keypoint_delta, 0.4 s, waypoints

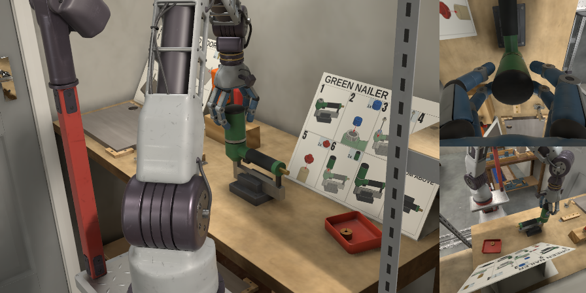R 6 557 1395, -1 100 0, -83 0 -55, 53, tips 18 -35 146, 18 35 146, -18 35 146, -18 -35 146. Camera 744, -2 41 91, 100 6 0

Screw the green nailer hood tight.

R500500499476500509525501495t500505500i500494500m500494500r500505500
